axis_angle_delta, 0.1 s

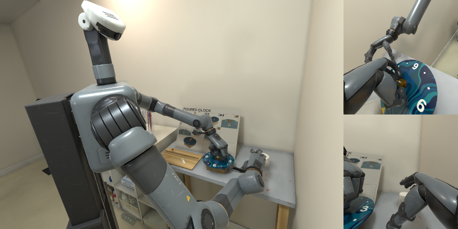R 626 2 77, 29 75 -60, 79 16 59, 96, tips 17 -13 122, 29 104 124, 6 107 125, -18 107 121. L 524 114 59, -1 1 -100, -37 93 1, 14, tips 17 -25 108, 26 -67 108, 6 -43 74, -13 -40 67. Base. Camera 105 -595 592, 24 92 -30, 95 -28 -11

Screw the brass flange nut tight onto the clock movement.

right position: 0.0 0.0 0.0; rotation: 0.98 -0.12 0.17 0.1; thumb: 0.0 0.0 0.0; index: 0.0 0.2 0.0; middle: 0.0 0.0 0.0; ring: 0.0 0.0 0.0
left position: -0.1 0.0 0.0; rotation: -0.03 -0.02 1.00 22.5; thumb: 0.0 0.0 0.0; index: 0.0 0.0 0.0; middle: 0.0 0.0 0.0; ring: 0.0 0.0 0.0
base: 0.0 0.0 0.0
